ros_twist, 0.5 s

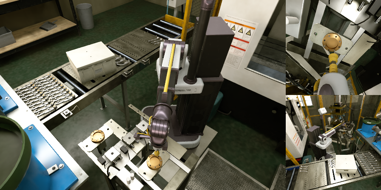R 224 681 139, 0 0 -100, -8 -100 0, 40. Camera 302 1089 928, -3 -71 -71, -100 4 0

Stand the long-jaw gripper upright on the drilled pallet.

twist: {linear: {x: -0.004, y: 0.003, z: -0.005}, angular: {x: 0.00, y: 0.00, z: 0.00}}
gripper: {position: 0.040}
